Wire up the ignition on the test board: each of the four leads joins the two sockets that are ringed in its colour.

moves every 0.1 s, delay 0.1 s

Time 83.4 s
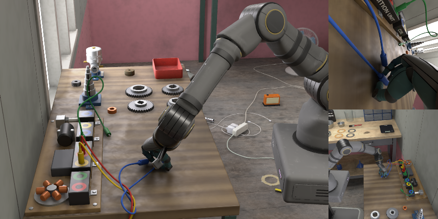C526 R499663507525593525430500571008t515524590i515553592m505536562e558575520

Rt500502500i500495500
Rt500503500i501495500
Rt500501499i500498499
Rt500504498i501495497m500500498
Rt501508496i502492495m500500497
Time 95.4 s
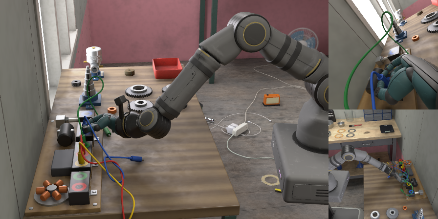C526 R447647529404523488492521598006t514527590i515551593m506538553e551583528

Rt500497500i500502499
Rt500499500
R505499501t499498500i499505500m500499503
R512497502t500499501m500499506
R521494502500500499500t500498501m500498506
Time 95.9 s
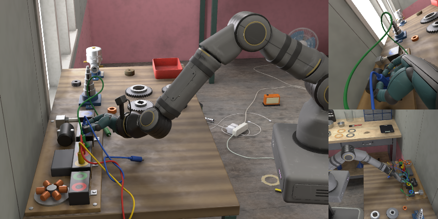C526 R448647529404523488492521598011t514523590i514555592m506538554e552582528

R527492501501499497500i500501499m500499506
R529490501502499492500t500497500i500502499
R529490501504498487500
R527489503506498482500m500501501
R526489506507498480500
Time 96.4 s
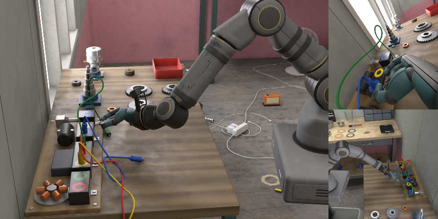C526 R460644530407534487493518598015t514520590i514559591m506536561e559573528

R524489511507498478500m500500501
R521490516506498478500
R517491521506497478500
R514492525506497478500
R511495528507497478500
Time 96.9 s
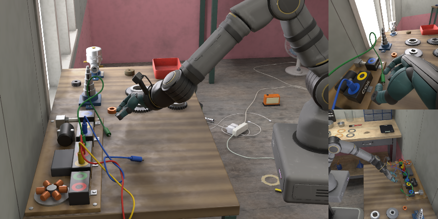C526 R470641536423563489494510599016t514520590i514559591m506536562e569564531

R509498529507497478500
R506503527506497479500
R505509526506497479500
R503514521506497481500
R502517514505498485500
